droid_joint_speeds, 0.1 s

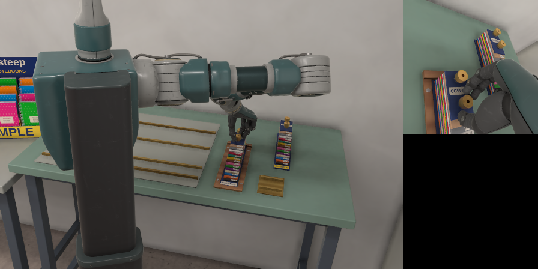R joints 69 102 -97 129 -145 73 -73, 331 -464 82, -1 -1 -100, 47 -88 0, 26, tips 15 26 125, 24 67 125, 7 67 126, -10 40 66, -22 39 60. Torso joints 743. Base. Camera -854 7 768, 84 -24 -48, -25 -97 4

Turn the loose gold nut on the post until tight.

[0.04, 0.00, -0.03, 0.00, 0.00, 0.01, -0.01, 0.73, 0.000, 0.000, 0.000, 0.000, 0.000, 0.000, 0.000, 0.000, 0.000, 0.000, 0.000, 0.000, 0.000, 0.000, 0.000, 0.000, 0.000, 0.000, 0.00]
